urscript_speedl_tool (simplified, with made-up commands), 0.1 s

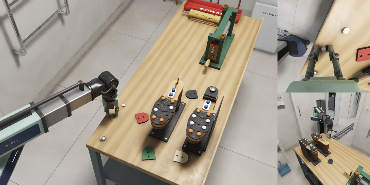R -143 1193 910, 0 100 1, 100 0 7, 29. Base. Camera 1210, -1 75 66, 100 1 0

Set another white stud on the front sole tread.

speedl(in_tool([0.000, 0.000, 0.000, 0.00, 0.00, 0.00]), a=5)
rq_move(255)
set_base([0.000, 0.000, 0.00])
